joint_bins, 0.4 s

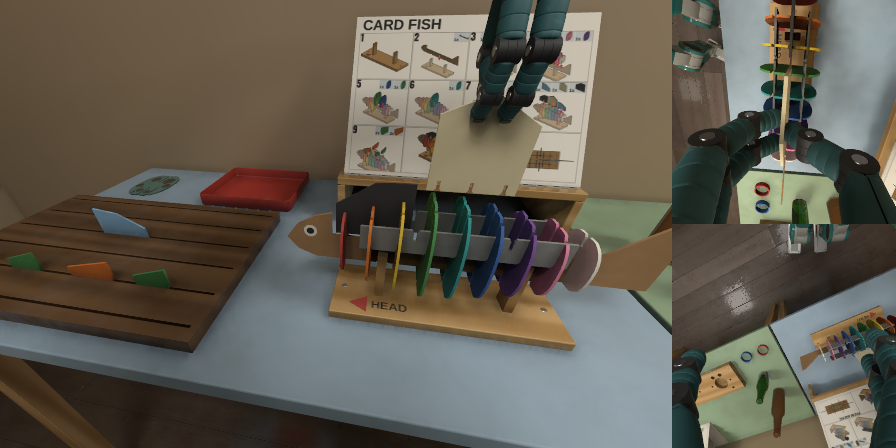R joints -18 146 61 98 -37 97 139, 316 -196 485, 0 0 -100, 0 100 0, 126, tips 0 -75 146, 12 74 147, -12 74 147. L joints 96 40 -70 81 -82 95 83, 491 67 245, -5 -3 -100, 93 37 -6, 0, tips 0 7 145, 12 -8 146, -12 -8 146. Torso joints 487. Base. Head 32 32. Camera 184 47 283, 72 44 -53, 52 -85 0

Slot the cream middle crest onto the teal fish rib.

128 128 128 128 128 128 128 255 128 128 128 128 128 128 128 128 128 120 125 124 127 124 121 126 0 128 128 128 128 128 128 128 128 128 128 128 128 128 128 128
